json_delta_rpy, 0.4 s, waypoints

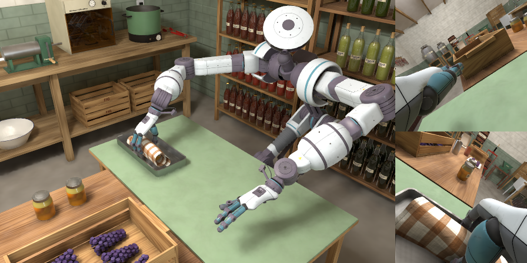R 943 -91 847, 0 0 -100, 99 14 0, 57, tips 22 18 153, 30 95 155, 5 95 155. L 884 577 858, 35 3 -94, -93 -10 -35, 35, tips 73 -128 92, 38 -177 119, 7 -189 126. Base. Camera 1519 1295 1797, -46 -73 -50, -85 53 0

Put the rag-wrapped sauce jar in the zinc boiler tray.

{"right": {"position": {"x": -22.7, "y": -2.4, "z": -7.4}, "rotation": {"roll": 0.0, "pitch": 0.1, "yaw": 0.0}, "grip": 0.35, "thumb": {"thumb_x": 2.0, "thumb_y": 32.6, "thumb_z": -6.9}, "index": {"index_x": -0.3, "index_y": -20.7, "index_z": -4.1}, "middle": {"middle_x": 0.7, "middle_y": -12.4, "middle_z": -3.4}}, "left": {"position": {"x": -0.4, "y": -0.1, "z": 0.9}, "rotation": {"roll": 0.0, "pitch": -0.1, "yaw": 0.0}, "grip": 0.30, "thumb": {"thumb_x": -0.7, "thumb_y": -0.1, "thumb_z": 0.0}, "index": {"index_x": -0.1, "index_y": 0.8, "index_z": 0.9}, "middle": {"middle_x": 0.0, "middle_y": -0.1, "middle_z": -0.1}}, "base": {"forward": 0.1, "left": -0.1, "turn_left": 0.0}}
